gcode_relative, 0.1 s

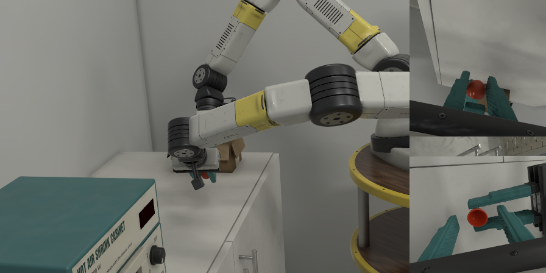R 527 -394 101, 40 50 -76, 48 59 64, 63. L 537 -381 84, -48 -60 -64, 78 -63 0, 28. Camera 1251 995 642, -45 -85 -28, -87 48 -8

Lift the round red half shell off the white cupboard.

T1 G91 G1 X-0.7 Y-2.4 Z3.9
T2 G91 G1 X0.0 Y0.0 Z0.0 A0.0 B0.0 C0.0 S25.8
